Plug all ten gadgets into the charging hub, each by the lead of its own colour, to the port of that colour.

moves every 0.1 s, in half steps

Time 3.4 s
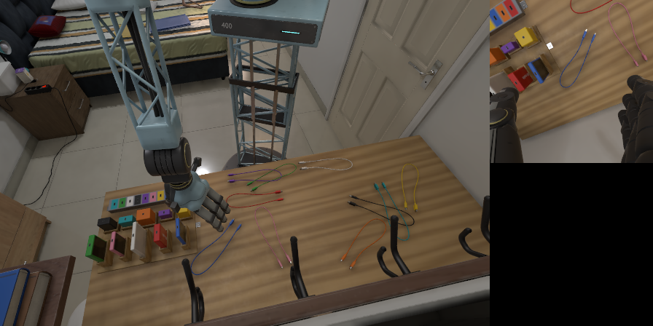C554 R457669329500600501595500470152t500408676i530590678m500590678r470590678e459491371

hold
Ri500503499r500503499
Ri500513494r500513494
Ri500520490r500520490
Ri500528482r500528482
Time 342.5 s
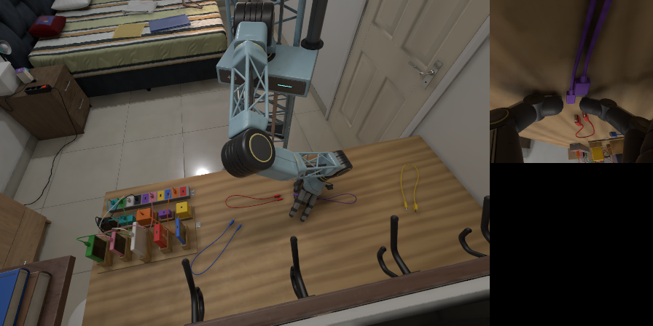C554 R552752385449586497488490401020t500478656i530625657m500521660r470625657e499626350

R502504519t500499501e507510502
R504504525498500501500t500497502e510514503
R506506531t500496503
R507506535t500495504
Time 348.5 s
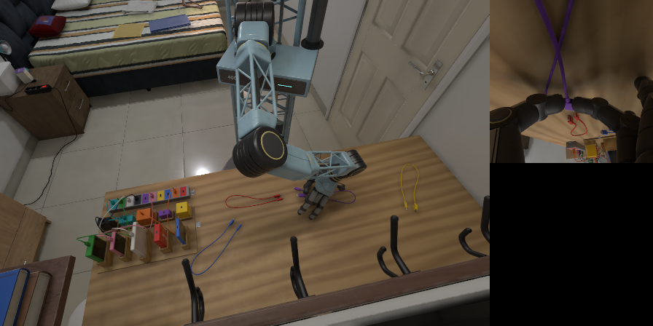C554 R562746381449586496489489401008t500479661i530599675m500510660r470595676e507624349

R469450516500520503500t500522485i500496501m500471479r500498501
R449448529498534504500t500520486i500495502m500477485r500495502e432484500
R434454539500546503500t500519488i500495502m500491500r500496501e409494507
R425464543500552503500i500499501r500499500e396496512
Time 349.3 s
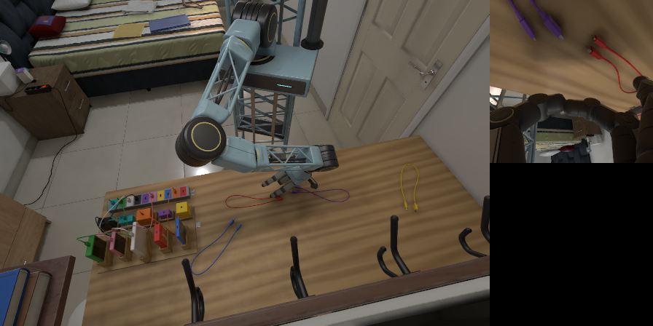C554 R534730397456585528429486431000t500481662i530598675m500499653r470598675e467619354

R461490518500526500500r500503499
R489498506501508502500t500519487i500493503m500488496r500492503
R503500500t500516490i500491504m500493499r500491504
Rt500512492i500491504m500498502r500491504
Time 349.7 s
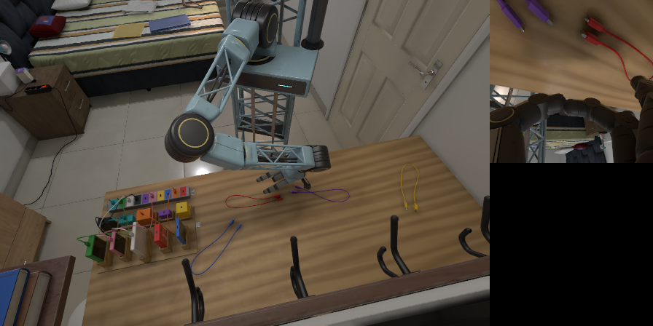C554 R531729398457585531425486436000t500481662i530593677m500500653r470592677e459617357

Rt500508495i500491504m500503505r500491503
Rt500504498i500495502m500506508r500496502
Rt500490509i500508496m500521517r500508497
Rt500459520i500519491m500546526r500521490
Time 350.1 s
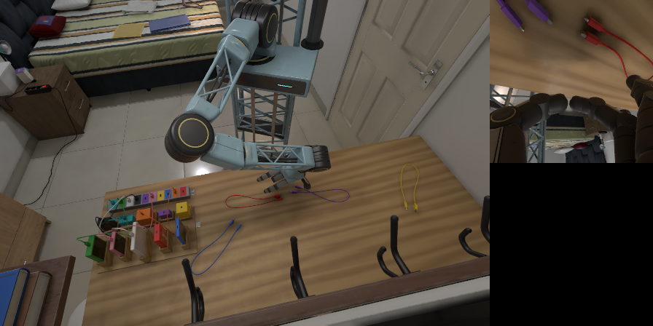C554 R531729398457585531425486436010t500480665i530592678m500513667r470592677e459617357

Rt500435518i500528484m500570519r500529484
Rt500437508i500520488m500563507r500519489
Rt500456497i500516489m500541497r500516489
Ri500512490m500523495r500512491
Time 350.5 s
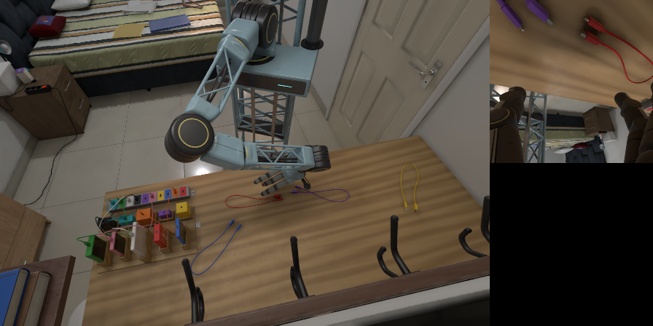C554 R531729398457585531425486436144t500414678i530618663m500581680r470617663e459617357

Rt500489496i500509493m500512497
Rt500497499
R506494498500498500500t500500499m500497499
R515482493502492499500t500506500m500492500
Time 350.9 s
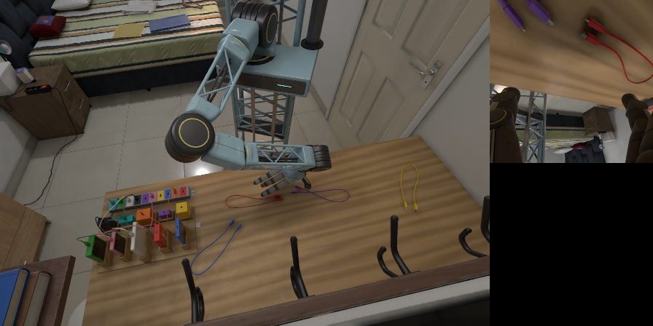C554 R532728398457585531425486435152t500410677i530625657m500587679r470624657e460617357

R529480488506482501500t500508499m500489499
R541486484507466502500t500510499m500489499
R548494480509454505500t500509499m500489499e597500468
R551496481512446506500t500508500m500490500e606502471
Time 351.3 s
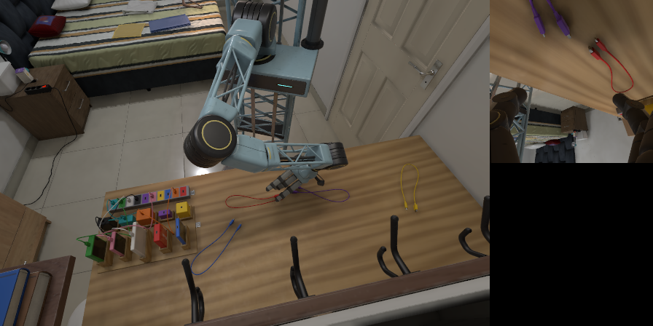C554 R541726394448582523446490416128t500421676i530625657m500573678r470625657e474615352

R551498481512444506500t500507500m500490500e614498475
R553500480511442507500t500507500m500489501e618494479
R551504481509446508500t500507499m500488500e611500487
R548510483506454508500t500508499m500488500
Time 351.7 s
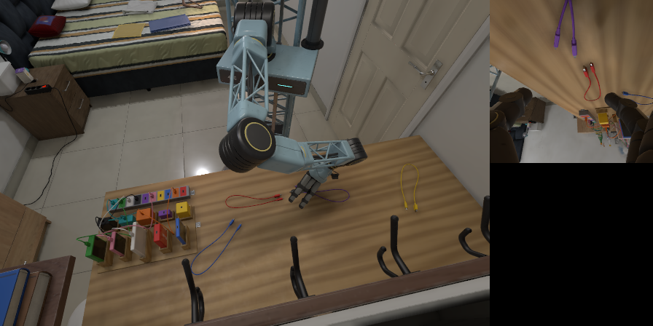C554 R551726390437578506485496401107t500429676i530625657m500560678r470625657e499615347

R535518486504468505500t500508500m500488500
R520526490501484502500t500509500m500489500
R508524497t500509500m500488500
R502514499t500509500m500488500
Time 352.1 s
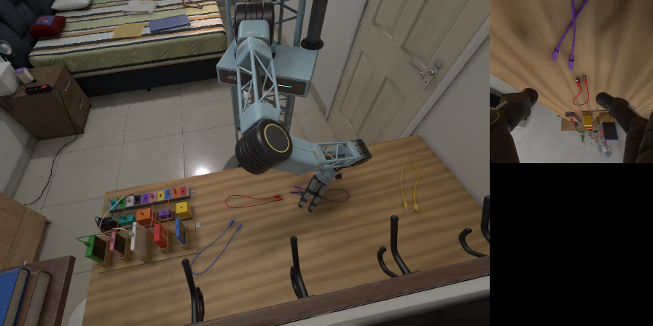C554 R555731388435576500497497400085t500438676i530625657m500546678r470625657e510617348

Rt500510500m500488500
Rt500510500m500488500
R498498501t500510500m500488500
Rt500510500m500488500
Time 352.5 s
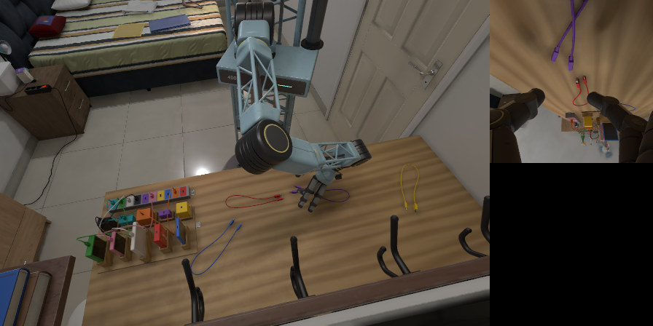C554 R555731388436577500496496400060t500449676i530625657m500532678r470625657e509617348

Rt500510500m500488500
R500498500t500511500m500489500
Rt500512500m500495500
Rt500512500m500495500
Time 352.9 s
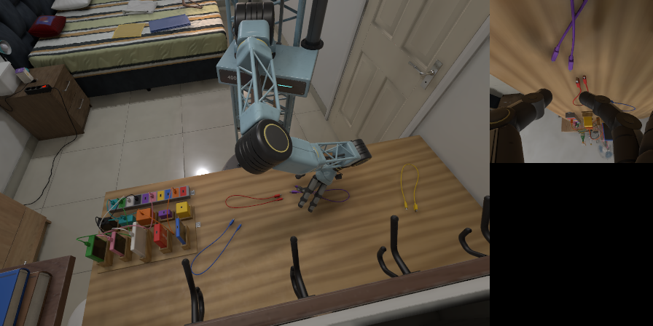C554 R555731388436577500496496400038t500461676i530625657m500522678r470625657e509617348

Rt500512500
Rt500512500m500498500
Rt500513500
Rt500504499m500493498r500499501
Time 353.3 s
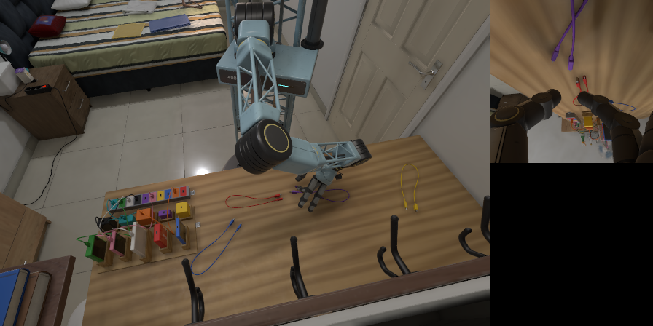C554 R555731388436577500496496400022t500474676i530625657m500519678r470625657e509617348

Rt500512495i500496503m500479491r500496504
R500506500t500502500i500500499m500501500r500500499
R498530497500502500500t500503499i500500499m500501500r500500499
R495554494500504500500t500499502i500503498m500512505r500504497e501538507
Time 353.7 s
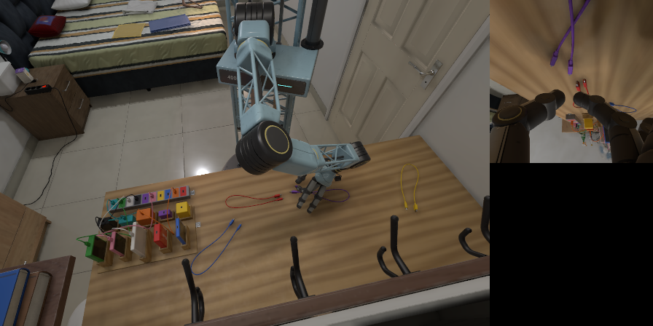C554 R555735387435576500495497400012t500479675i530623658m500514676r470620661e510619348

R495566494500504500500r500503497e503548510
R498564497r500505496e507542509
R499548498r500502498e509532508
R500530500m500501500
